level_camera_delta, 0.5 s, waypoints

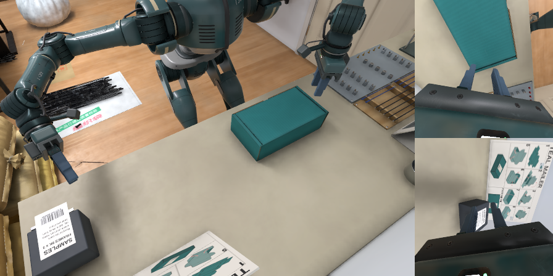R -335 523 283, 53 55 -64, 50 -82 -29, 31. L 326 505 576, 0 100 0, 9 0 100, 36. Base. Camera 666, -1 80 61, 100 1 0

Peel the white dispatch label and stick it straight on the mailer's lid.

R421510491495529475493 L500500500500500500500 B500500500
